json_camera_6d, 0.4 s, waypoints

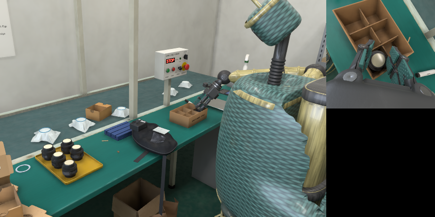R 220 -20 1699, -65 73 23, -10 -38 92, 42. Base. Camera 1462, 4 -92 -38
{"arm": {"position": [0.220, -0.020, 1.699], "rotation": [-0.757, -0.571, -0.317, -0.101, -0.378, 0.920], "gripper": 0.042}, "base": [0.000, 0.000, 0.000]}

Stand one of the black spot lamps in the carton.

{"arm": {"position": [0.220, -0.019, 1.699], "rotation": [-0.758, -0.570, -0.317, -0.101, -0.376, 0.921], "gripper": 0.057}, "base": [0.000, 0.000, 0.001]}
